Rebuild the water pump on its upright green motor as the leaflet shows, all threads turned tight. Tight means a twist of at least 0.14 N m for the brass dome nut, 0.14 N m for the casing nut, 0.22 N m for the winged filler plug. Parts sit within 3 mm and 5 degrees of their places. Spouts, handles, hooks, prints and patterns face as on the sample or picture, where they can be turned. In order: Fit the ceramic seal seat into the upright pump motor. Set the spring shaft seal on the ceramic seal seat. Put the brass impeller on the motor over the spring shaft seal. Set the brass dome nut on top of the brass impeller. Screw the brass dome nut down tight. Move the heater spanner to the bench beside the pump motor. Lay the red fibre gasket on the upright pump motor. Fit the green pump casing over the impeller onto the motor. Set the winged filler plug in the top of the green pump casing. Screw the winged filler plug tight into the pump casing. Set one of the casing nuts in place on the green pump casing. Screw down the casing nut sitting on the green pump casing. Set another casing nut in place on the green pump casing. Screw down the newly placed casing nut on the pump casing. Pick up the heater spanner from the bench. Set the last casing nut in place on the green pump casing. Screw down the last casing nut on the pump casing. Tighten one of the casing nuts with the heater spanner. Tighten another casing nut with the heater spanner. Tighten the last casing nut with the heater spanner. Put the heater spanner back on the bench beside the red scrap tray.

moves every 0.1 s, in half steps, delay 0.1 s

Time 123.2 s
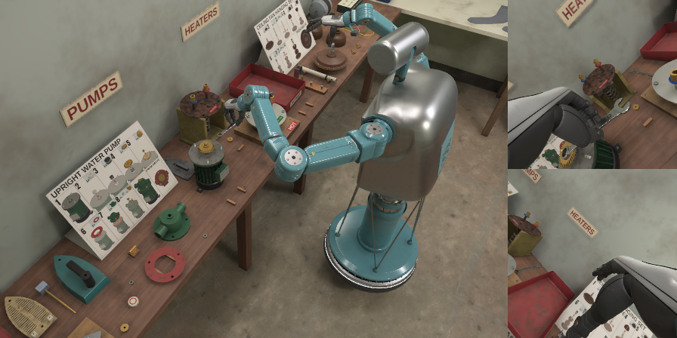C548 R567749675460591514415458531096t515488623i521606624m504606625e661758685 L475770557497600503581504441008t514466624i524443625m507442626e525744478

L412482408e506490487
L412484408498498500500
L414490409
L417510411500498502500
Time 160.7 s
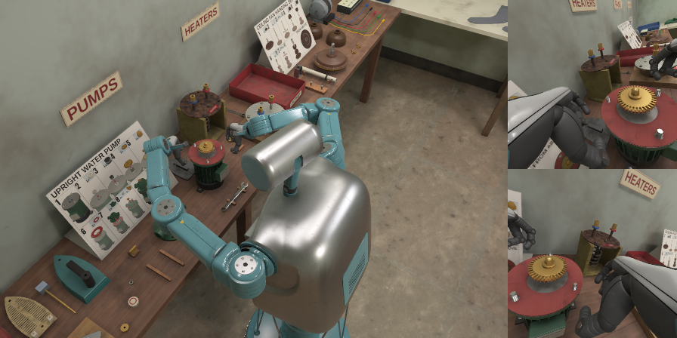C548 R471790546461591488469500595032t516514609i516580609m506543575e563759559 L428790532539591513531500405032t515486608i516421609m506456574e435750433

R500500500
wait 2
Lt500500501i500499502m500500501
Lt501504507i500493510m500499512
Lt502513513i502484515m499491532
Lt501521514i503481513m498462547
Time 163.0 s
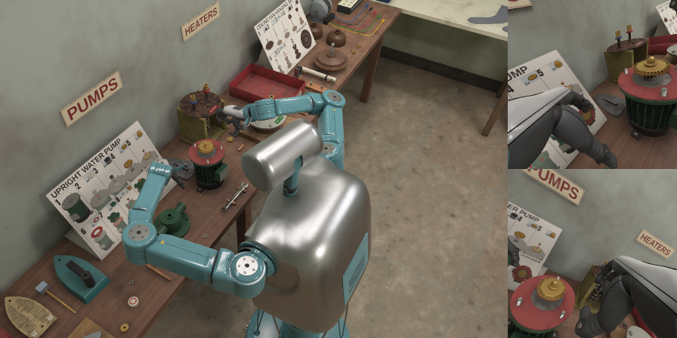C548 R468767547463593503432471567032t516514609i516580609m506543575e566751560 L422796506530593523561500421093t515506625i521400625m504397625e419744406

R489424504535456500500 L478536387496464501500
R489436504528464501500 L481538394496462501500e494512416
R493460503518476501500 L486536423496462501500e499512447
R498478502510486502500 L493530456498466502500
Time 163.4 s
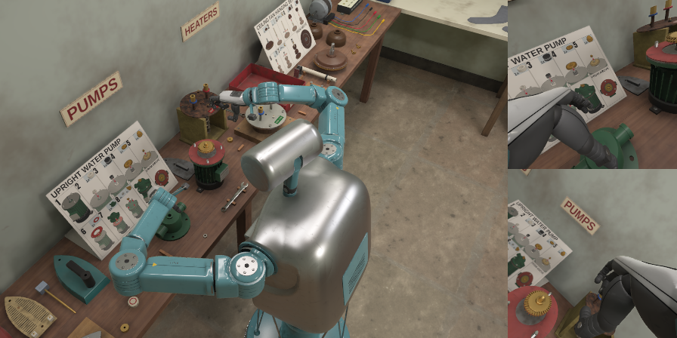C548 R465751549461591514416459535032t516514609i516580609m506543575e567747560 L417804483521593529580500441094t515507624i521399625m504398625e416746384

L497522481498478502500
L499516494498490500500
R498500500 L500508500498496500500
hold
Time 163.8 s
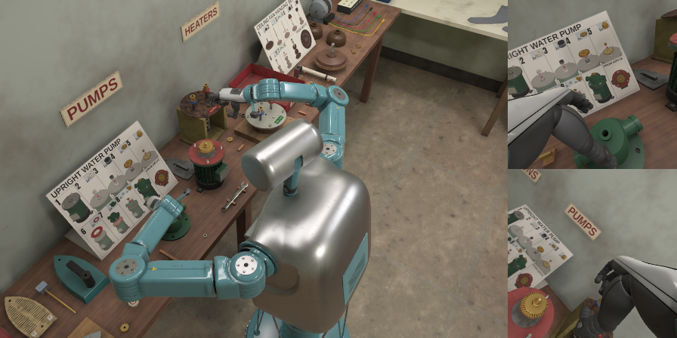C548 R465750549460591514415457531032t516514609i516580609m506543575e568746559 L416808479516594530588500453094t515507624i521399625m504398625e416749381

hold
hold
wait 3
L509498510
L514500516
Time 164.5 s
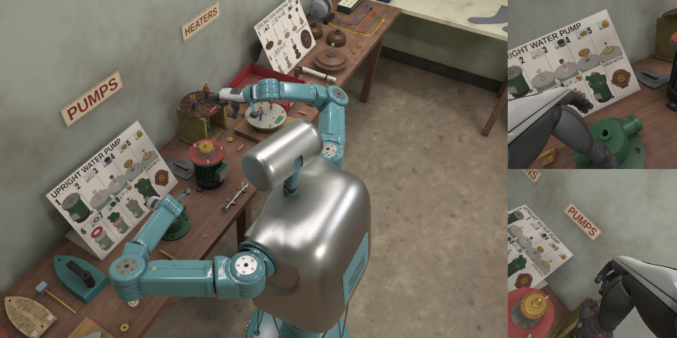C548 R465750549460591514415458531032t516514609i516580609m506543575e567746560 L416808479516594530588500453094t515507624i521399625m504398625e416749382

L510524514
L503552505
L502562500e503532507
L500552500e503526507
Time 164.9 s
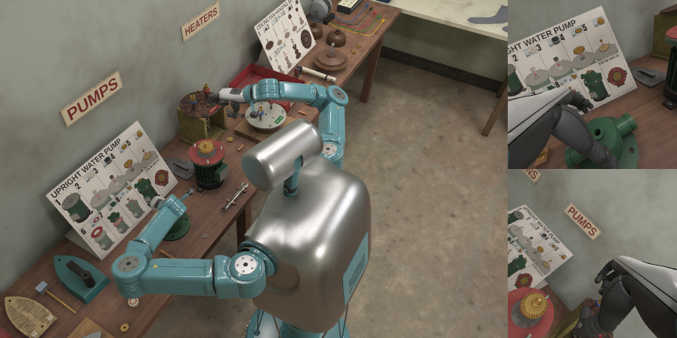C548 R465750549460591514415458531032t516514609i516580609m506543575e567746560 L418813482516594530588500453094t515507624i521399625m504398625e416753385

L500538500e503520505
L500526500e502514502
L500512500
hold
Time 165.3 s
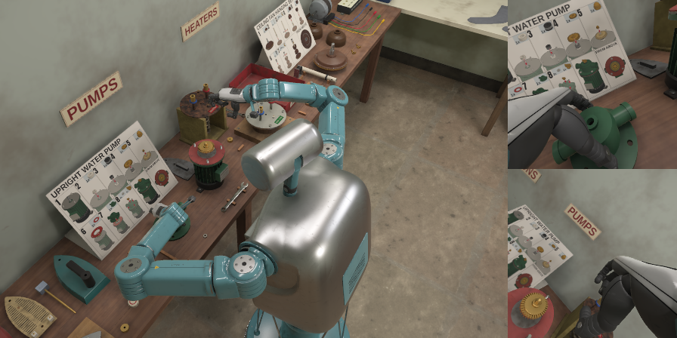C548 R465750549460591514415458531032t516514609i516580609m506543575e567746559 L418822482516594530588500453094t515507624i521399625m504398625e417757386

hold
Lt500498500i500503500m500502500
Lt500492500i500509500m500508500
Lt500488500i500512500m500512500
Lt500489500i500511500m500512500
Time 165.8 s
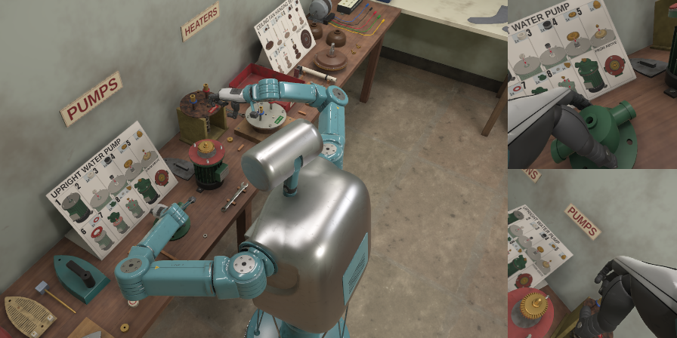C548 R465750549460591514415458531032t516514609i516580609m506543575e567746560 L418822482516594530588500453088t515505625i521403626m504401625e417757386

Lt500497500i500504500m500505500
Lt500493501i500504501m500502500
Lt501475499i499514500m500507499
Lt502459495i499525498m500512498
Lt502456493i499528497m500515498
Lt502456492i499529496m501516498
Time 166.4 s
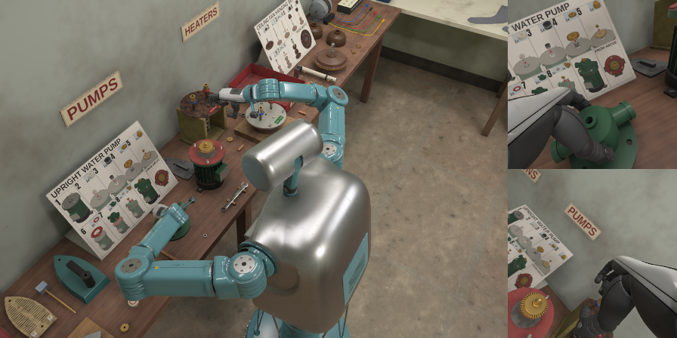C548 R465750549460591514415458531032t516514609i516580609m506543575e567746560 L418822482516594530588500453073t516497625i521410626m504408625e417757386

Li499530496m501517498
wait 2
L500492500
L502482500t502458493i499528497m501516498
L503470505t503459494i499527497
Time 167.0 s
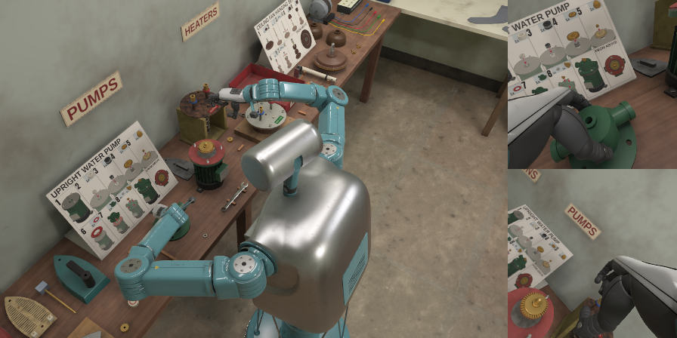C548 R465750549460591514415458531032t516514609i516580609m506543575e567746560 L418822481516594530588500453072t515496624i521411625m504408625e417757386

R502500500 L509458508t503460494m501515498
L519432517t503461494
L532414528500502500500i499526497e498452526
L541400535m501515499e500442536
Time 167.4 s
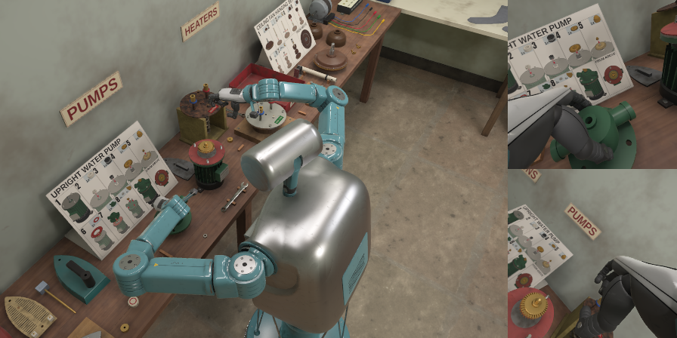C548 R465750549460591514415458531032t516514609i516580609m506543575e567746560 L421811484516594530588500453072t515497624i521411625m504408625e416754387

L544394538500504500500e504440539
L544390538e508440540
L544390538500504500500e512438540
L544392538t504462495e517438545
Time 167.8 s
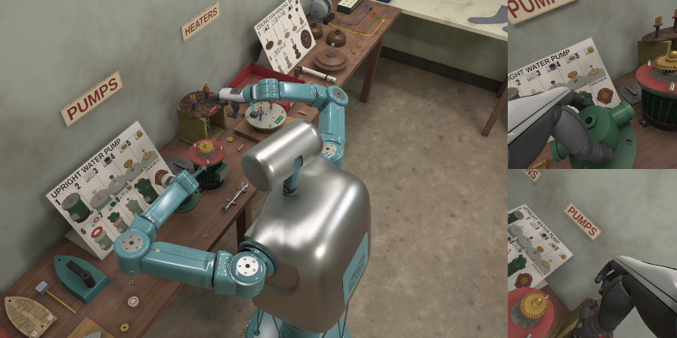C548 R465750549460591514415458531032t516514609i516580609m506543575e567746559 L431789492517594530587500451072t515497624i522411625m504408625e417741396

L543392537500502500500e521438544
L543396535500504500500e525442545
L541402533e526446539
L532422526e523456530
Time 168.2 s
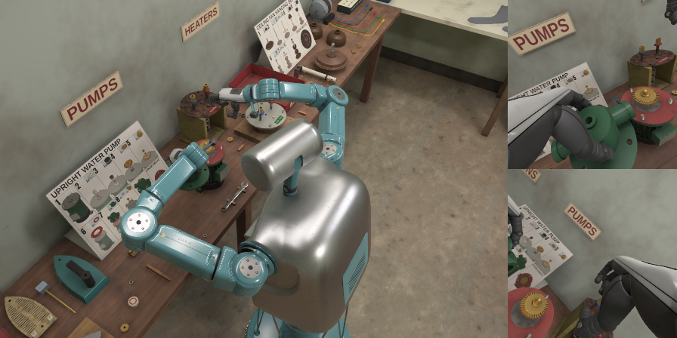C548 R465750549460591514415458531032t516514609i516580609m506543575e567746559 L440767500518594529586500449072t516497624i522411625m504408625e421728405

L521444518502502500500e519468521
L511472508
L502488502
L500496500500500500500
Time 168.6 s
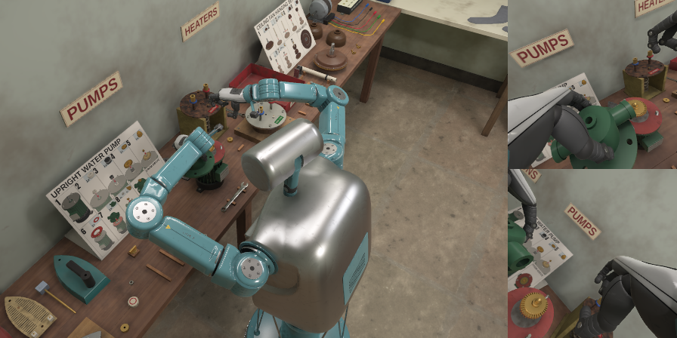C548 R465750549460591514415458531032t516514609i516580609m506543575e568746559 L444758503518594529585500448072t516497624i522411625m504408625e425722410

hold
B501499500
B505492500
B513480499
B521467499
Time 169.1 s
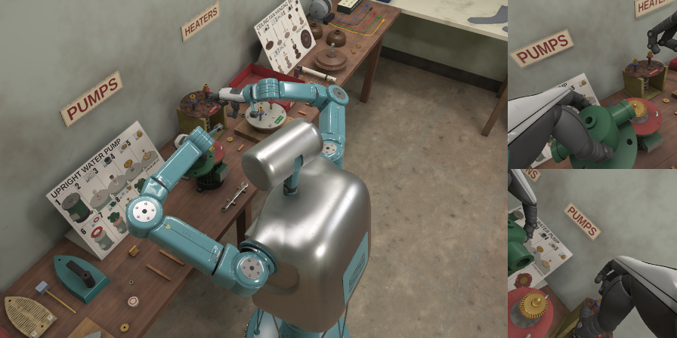C548 R465749550460591515415457531032t516514609i516580609m506543575e568746561 L444758504518594530585500448072t516497624i522411625m504408625e425722411

B526459499
B527457499
B524462499
B518472499
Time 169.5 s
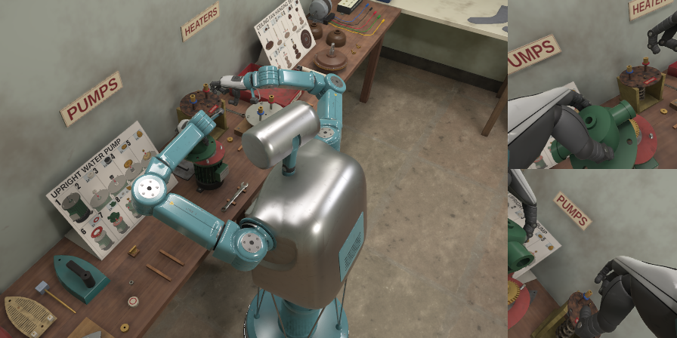C548 R465750571460591514415458532032t516514609i516580609m506543575e568746580 L444758525518594529585500448072t516497624i522411625m504408625e425722432

B509485500
hold
hold
hold
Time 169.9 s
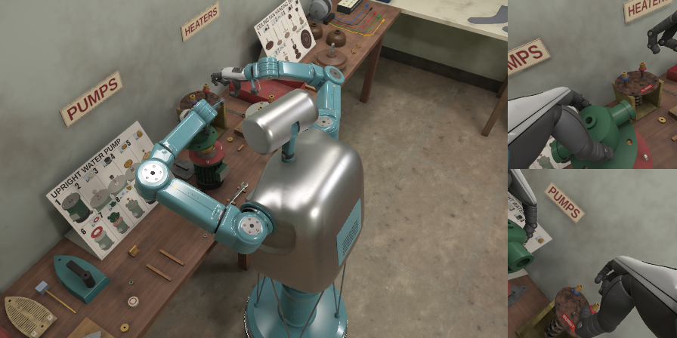C548 R465750581460591514415458532032t516514609i516580609m506543575e568746590 L445758535518594529585500447072t516497624i522411625m504408625e425722441

L500498502
hold
hold
L500498498
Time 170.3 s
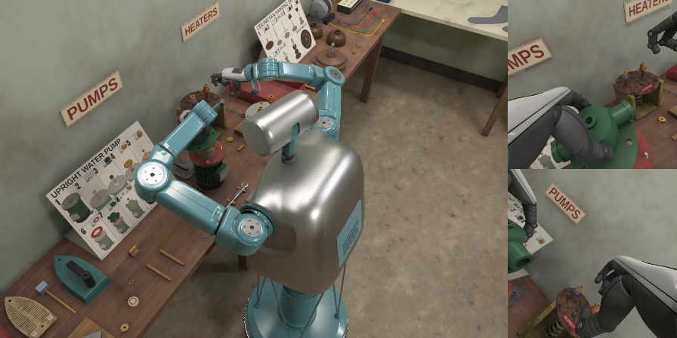C548 R465750580460591514415458532032t516514609i516580609m506543575e568746590 L445758534518594529585500447072t516497624i522411625m504408625e425722441

L500504500
L500512500
L502522500
L502528500
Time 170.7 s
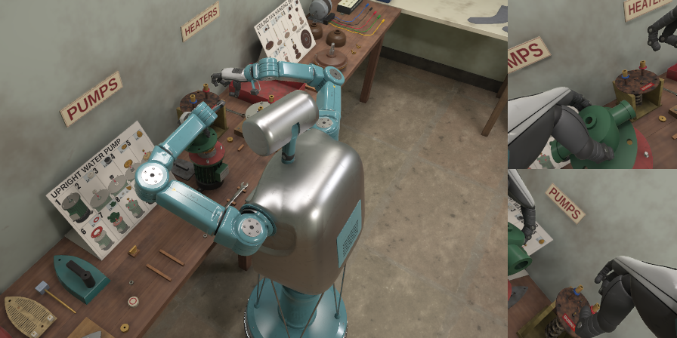C548 R465750580460591514415458531032t516514609i516580609m506543575e568746590 L444760534518594529585500447072t516497624i522411625m504408625e425723441

L502524502
L500514500
L500504500
hold
